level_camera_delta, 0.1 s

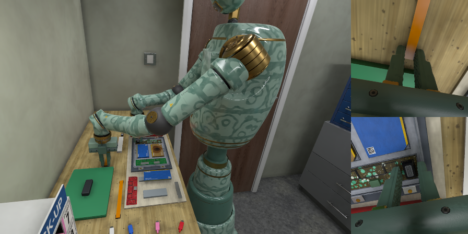R -168 514 850, 1 100 0, -98 1 -20, 24. L -280 536 670, 0 100 0, 98 0 20, 15. Base. Camera 549, 3 40 92, 100 -6 0

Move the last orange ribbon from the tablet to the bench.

R500501500499500500484 L500501500500500500512 B500500500
